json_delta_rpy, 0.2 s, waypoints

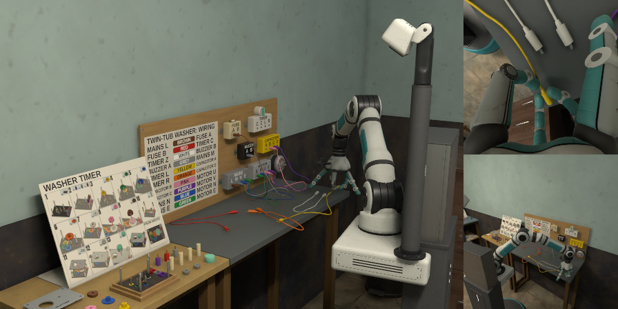R 356 -542 19, 0 7 -100, -2 -100 -7, 18, tips 0 -16 131, 104 -34 136, 12 13 132, -12 13 133, -102 -33 138. Base. Camera -268 1811 721, 42 -88 -22, -90 -43 0

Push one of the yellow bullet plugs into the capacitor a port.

{"arm": {"position": {"x": 0.3, "y": 0.0, "z": 20.2}, "rotation": {"roll": 0.0, "pitch": 0.1, "yaw": 0.0}, "thumb": {"thumb_x": 0.0, "thumb_y": -2.5, "thumb_z": 2.4}, "index": {"index_x": 7.6, "index_y": -1.9, "index_z": -6.4}, "middle": {"middle_x": -2.9, "middle_y": 1.4, "middle_z": 0.1}, "ring": {"ring_x": 3.2, "ring_y": 1.8, "ring_z": 0.5}, "little": {"little_x": -11.2, "little_y": -3.5, "little_z": -9.8}}, "base": {"forward": 0.1, "left": 0.0, "turn_left": 0.0}}
